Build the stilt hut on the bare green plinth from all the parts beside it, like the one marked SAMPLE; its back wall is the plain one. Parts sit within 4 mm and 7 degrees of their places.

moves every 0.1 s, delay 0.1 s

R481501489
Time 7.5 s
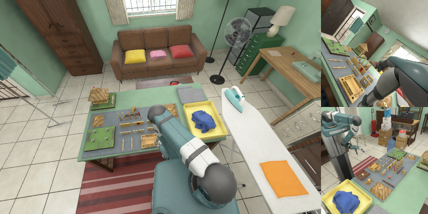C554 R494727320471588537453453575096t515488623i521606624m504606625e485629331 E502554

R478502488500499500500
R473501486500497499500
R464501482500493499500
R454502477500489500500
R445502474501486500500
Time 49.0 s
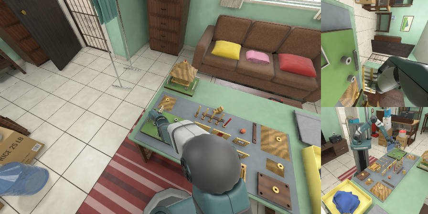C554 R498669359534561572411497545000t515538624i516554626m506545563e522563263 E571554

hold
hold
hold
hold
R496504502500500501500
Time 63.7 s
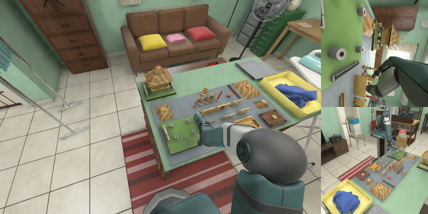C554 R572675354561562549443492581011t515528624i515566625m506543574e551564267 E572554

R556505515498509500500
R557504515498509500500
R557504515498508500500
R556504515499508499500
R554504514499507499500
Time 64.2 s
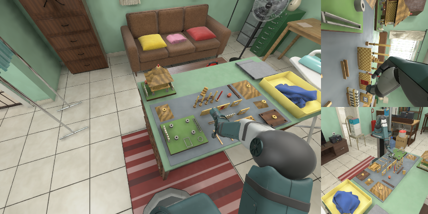C554 R601677362567564537456495590011t515528624i515566625m506543574e563571269 E572554

R550505513499506500500
R539510510499505500500
R526515507499503500500
R513516503
R504514501
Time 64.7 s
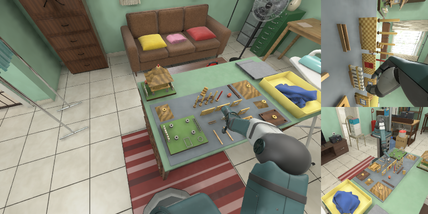C554 R621682367570565529464497593011t515528624i515566625m506543574e573581271 E572554

R500510500
R500505500
R500502500
hold
hold
R500504500
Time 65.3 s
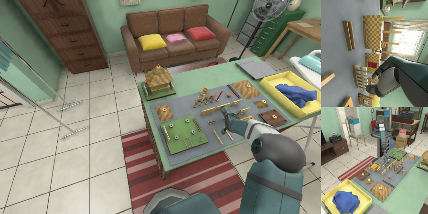C554 R621685367571564529464497593011t515528624i515566625m506543574e574584273 E572554

R500508500501500500500
R500513500
R500516500
R500515499
R500510499
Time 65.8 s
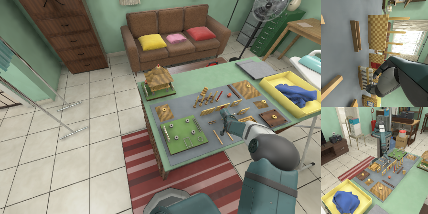C554 R621690367571564530464496593011t515528624i515566625m506543574e574588274 E572554

R500505500
hold
R500501500
Rt500505500i500496500
hold
Ri500496500
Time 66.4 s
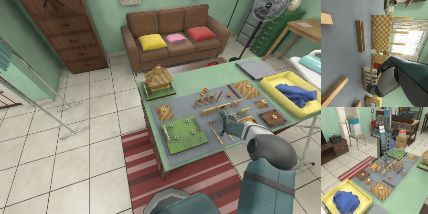C554 R621692367571564530464496593008t515530624i515564625m506543574e575590274 E572554

Rt500504500i500496500
Rt500504500i501496500
Rt500504500i501496500
Rt500504500i501495500
Rt500504500i500496500
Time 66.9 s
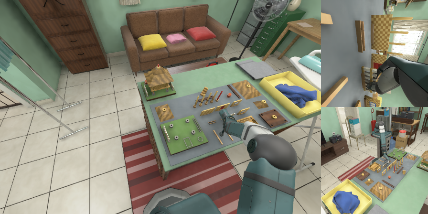C554 R621692367571564530464496593000t515536624i516558625m506543574e575589274 E572554

Rt500504500i500495500
Rt500502499i500498499
Rt500505498i501494498m500500498
Rt501509496i502491496m500500497
Rt501510496i502491496m500500497
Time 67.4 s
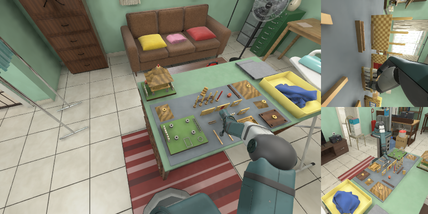C554 R621692367571564530464496593000t515538624i516555625m506543574e575589274 E572554

Rt501510497i502490497m500500497
Rm500500497
Rm500500497
Ri501490496m500500497
R500500500
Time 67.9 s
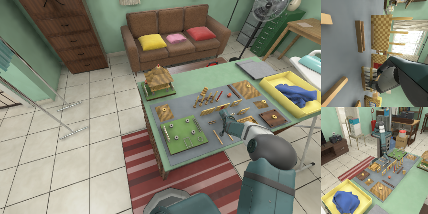C554 R621692367571564530464496593000t515539624i517555626m506544569e575589274 E572554

R500495500m500500497
R499488500
R494478498500499500500m500500497
R487472496500498500500
R472475493500496500500
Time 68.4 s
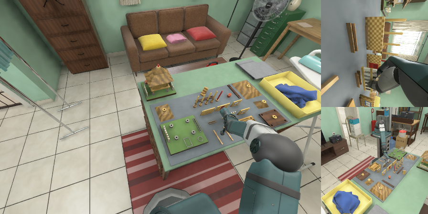C554 R620685367571564531464496593000t515539624i517555625m506544565e573585273 E572554

R459484490500494500500m500501498
R450490487500493500500
R446492487500492500500
R444492486500491500500
R443493486500491500500
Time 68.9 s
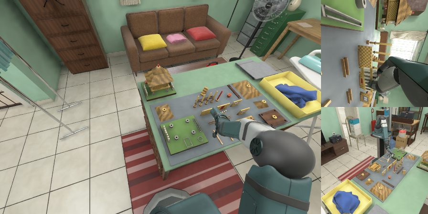C554 R596677361567564539453496588000t515539624i517555625m506545563e564572269 E572554

R443493486500491500500
R443493487500491500500
R443493487500490500500
R442493486499490501500
R442493486499490501500
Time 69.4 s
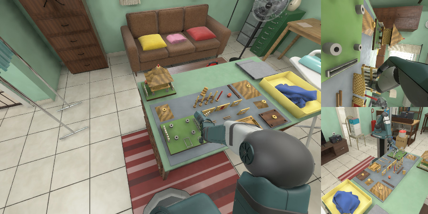C554 R565672354559564550438496578000t515539624i517554625m506545563e549561264 E572554

R443493487500489500500
R447494488500490500500
R453495489500491500500
R465496492500493501500
R477498495500496500500
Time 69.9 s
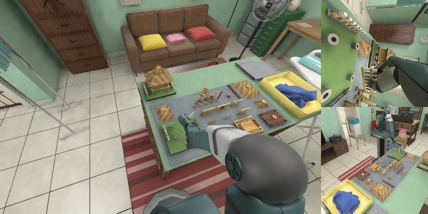C554 R542669349551563558427496568000t515539624i517554625m506545563e541557260 E572554

R488500497
R495501499500499500500
hold
hold
hold
B503500500
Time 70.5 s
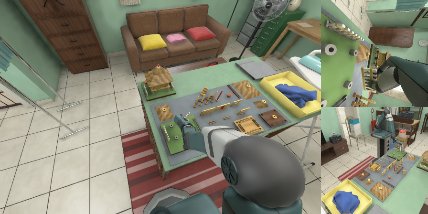C554 R537669348549564560425496566000t515539624i517554625m506545563e538556259 E572554

B508500500
R501501500 B515500501
B521500501
B527500501
B533500501
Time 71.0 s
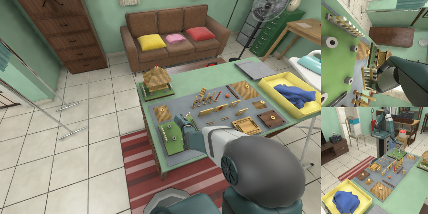C554 R537668348549563560425496566000t515539624i517554625m506545563e538556259 E572554

B539500502
B545500502
B549500502
B554500502
B558500503
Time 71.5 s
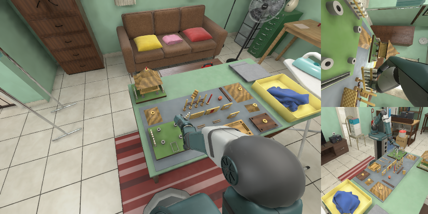C554 R537668348549564560425496566000t515539624i517554625m506545563e538556259 E572554

B563500503
B566500503
B570500502
B572500503
B575500503
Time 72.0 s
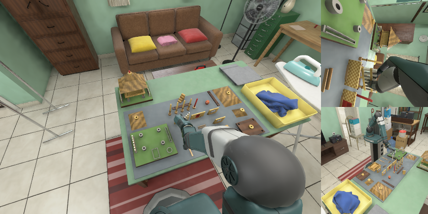C554 R537668348549564560425496566000t515539624i517554625m506545563e538556259 E572554

B576500503
B577500503
B578500503
B579501504
B578501503
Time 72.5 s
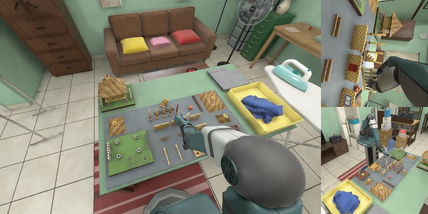C554 R537668348549563560425496566000t515539624i517554625m506545563e542556261 E572554

Rt502510497 B577500502
B575500500
B573500503
B572500503
B569500503
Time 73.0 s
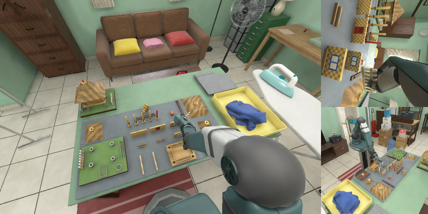C554 R537669348549564560425496566000t516539624i517554625m506545563e538556259 E571554

B565500503
B561500503
B557500502
B553500502
B548500502
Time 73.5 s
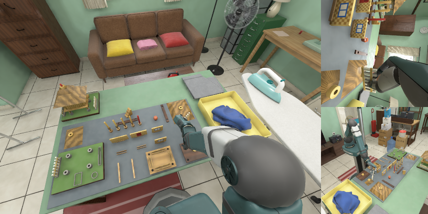C554 R537669348549564560425496566000t516539624i517554625m506545563e538556259 E572554

B543500501
B536500501
B530500502
B525500502
B520500501
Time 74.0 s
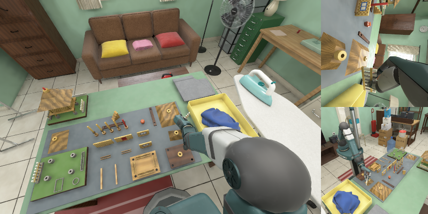C555 R535668346548564560424496565000t516539624i517554625m506545563e533554257 E572554

B513500500
hold
B501500503
B500500513
B500500527
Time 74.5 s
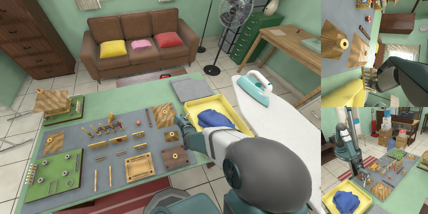C555 R534668346548564560424496565000t516539624i517554625m506545563e532554256 E571554

R486500499 B500500540
B500500551
R485500498 B500500561
R486501498 B500500570
B500500576
